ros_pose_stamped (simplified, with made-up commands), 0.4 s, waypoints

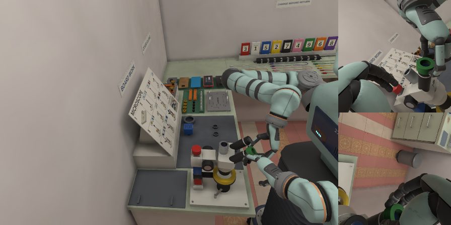R 377 32 1097, 72 -17 -67, -22 86 -45, 21, tips 10 23 103, 20 49 103, 1 63 105. L 414 135 1126, 20 -43 -88, -36 81 -47, 54, tips 12 -6 105, 17 -73 105, 3 -73 105. Base. Camera 623 505 1681, 3 -79 -62, -99 5 -12
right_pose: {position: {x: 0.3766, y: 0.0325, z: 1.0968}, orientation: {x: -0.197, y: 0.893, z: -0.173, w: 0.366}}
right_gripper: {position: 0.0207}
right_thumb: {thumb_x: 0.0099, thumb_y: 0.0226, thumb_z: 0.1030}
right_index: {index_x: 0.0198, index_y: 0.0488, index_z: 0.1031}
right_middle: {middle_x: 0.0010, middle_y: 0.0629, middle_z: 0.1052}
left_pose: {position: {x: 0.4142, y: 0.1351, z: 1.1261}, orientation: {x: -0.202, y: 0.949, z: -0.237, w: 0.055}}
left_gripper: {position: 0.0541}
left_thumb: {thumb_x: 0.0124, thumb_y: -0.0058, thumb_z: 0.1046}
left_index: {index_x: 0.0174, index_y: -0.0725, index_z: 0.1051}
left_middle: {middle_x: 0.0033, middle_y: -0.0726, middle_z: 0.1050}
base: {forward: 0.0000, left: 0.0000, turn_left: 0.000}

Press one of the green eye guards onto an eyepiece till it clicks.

right_pose: {position: {x: 0.3909, y: 0.0292, z: 1.0861}, orientation: {x: -0.196, y: 0.894, z: -0.177, w: 0.361}}
right_gripper: {position: 0.0000}
right_thumb: {thumb_x: 0.0166, thumb_y: 0.0552, thumb_z: 0.0892}
right_index: {index_x: 0.0163, index_y: 0.0302, index_z: 0.0954}
right_middle: {middle_x: 0.0035, middle_y: 0.0415, middle_z: 0.0993}
left_pose: {position: {x: 0.4209, y: 0.1342, z: 1.1235}, orientation: {x: -0.202, y: 0.949, z: -0.235, w: 0.053}}
left_gripper: {position: 0.0542}
left_thumb: {thumb_x: 0.0126, thumb_y: -0.0055, thumb_z: 0.1045}
left_index: {index_x: 0.0173, index_y: -0.0727, index_z: 0.1051}
left_middle: {middle_x: 0.0034, middle_y: -0.0724, middle_z: 0.1050}
base: {forward: 0.0005, left: -0.0001, turn_left: 0.000}
